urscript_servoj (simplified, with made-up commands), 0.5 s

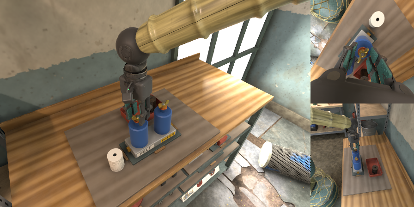R joints 151 -2 42 96 -19 -60 98, 643 178 195, 0 1 -100, 77 64 0, 37. Torso joints 470. Camera 247 271 593, 71 -27 -65, -35 -94 1
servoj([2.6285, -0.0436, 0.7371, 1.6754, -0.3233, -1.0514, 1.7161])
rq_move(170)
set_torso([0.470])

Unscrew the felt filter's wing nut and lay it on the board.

servoj([2.4741, 0.0899, 0.9436, 1.6701, -0.6087, -1.1600, 0.9648])
rq_move(233)
